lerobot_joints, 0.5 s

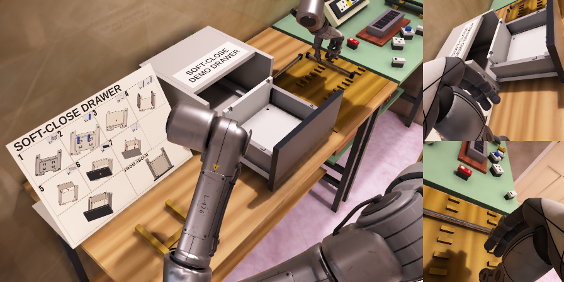R joints 90 63 -122 66 -88 79 -49, 618 -529 118, -1 1 -100, -38 -93 0, 25, tips 15 30 134, 25 71 135, 7 71 135, -11 43 71. L joints 32 46 -10 139 73 -97 12, 503 193 263, 0 0 -100, -56 83 0, 46, tips 13 -20 134, 25 -82 136, 6 -82 135, -11 -82 131. Torso joints 779. Base. Camera 66 668 976, 47 -52 -71, -74 -67 0
{"right_j1.pos": 89.7, "right_j2.pos": 62.7, "right_j3.pos": -122.4, "right_j4.pos": 65.8, "right_j5.pos": -88.0, "right_j6.pos": 79.2, "right_j7.pos": -49.2, "right_grip.pos": 24, "right_thumb_x.pos": 15.2, "right_thumb_y.pos": 30.2, "right_thumb_z.pos": 133.8, "right_index_x.pos": 25.2, "right_index_y.pos": 71.0, "right_index_z.pos": 135.0, "right_middle_x.pos": 7.1, "right_middle_y.pos": 71.1, "right_middle_z.pos": 135.3, "right_ring_x.pos": -10.8, "right_ring_y.pos": 43.4, "right_ring_z.pos": 71.3, "left_j1.pos": 31.8, "left_j2.pos": 45.6, "left_j3.pos": -10.1, "left_j4.pos": 139.3, "left_j5.pos": 73.2, "left_j6.pos": -96.9, "left_j7.pos": 12.0, "left_grip.pos": 44, "left_thumb_x.pos": 13.5, "left_thumb_y.pos": -19.7, "left_thumb_z.pos": 134.3, "left_index_x.pos": 24.7, "left_index_y.pos": -82.0, "left_index_z.pos": 135.6, "left_middle_x.pos": 6.3, "left_middle_y.pos": -82.0, "left_middle_z.pos": 135.3, "left_ring_x.pos": -11.2, "left_ring_y.pos": -82.4, "left_ring_z.pos": 131.3, "t1.pos": 778.8, "forward.pos": 0.0, "left.pos": 0.0, "turn_left.pos": 0.0}

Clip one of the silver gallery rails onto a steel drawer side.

{"right_j1.pos": 81.8, "right_j2.pos": 67.4, "right_j3.pos": -121.7, "right_j4.pos": 58.5, "right_j5.pos": -95.9, "right_j6.pos": 60.2, "right_j7.pos": -70.8, "right_grip.pos": 24, "right_thumb_x.pos": 15.5, "right_thumb_y.pos": 30.0, "right_thumb_z.pos": 133.8, "right_index_x.pos": 25.2, "right_index_y.pos": 71.1, "right_index_z.pos": 135.0, "right_middle_x.pos": 7.1, "right_middle_y.pos": 71.1, "right_middle_z.pos": 135.3, "right_ring_x.pos": -10.8, "right_ring_y.pos": 43.5, "right_ring_z.pos": 71.8, "left_j1.pos": 31.9, "left_j2.pos": 45.6, "left_j3.pos": -10.1, "left_j4.pos": 139.2, "left_j5.pos": 73.3, "left_j6.pos": -96.9, "left_j7.pos": 12.0, "left_grip.pos": 44, "left_thumb_x.pos": 13.8, "left_thumb_y.pos": -19.5, "left_thumb_z.pos": 134.3, "left_index_x.pos": 24.7, "left_index_y.pos": -82.4, "left_index_z.pos": 135.6, "left_middle_x.pos": 6.3, "left_middle_y.pos": -81.9, "left_middle_z.pos": 135.4, "left_ring_x.pos": -11.2, "left_ring_y.pos": -82.2, "left_ring_z.pos": 131.3, "t1.pos": 778.8, "forward.pos": 0.0, "left.pos": 0.1, "turn_left.pos": 0.0}
